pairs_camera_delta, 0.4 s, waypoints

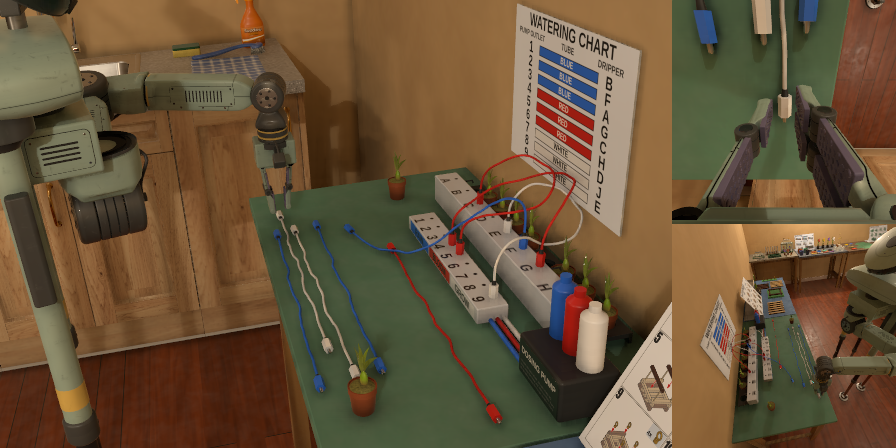R -123 -50 1664, 5 88 48, -98 14 -16, 21. Base. Camera 720, -6 -90 -44

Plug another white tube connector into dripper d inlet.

position x=+2 y=+26 z=+10 rotation rx=-0.4 ry=+0.2 rz=-0.1
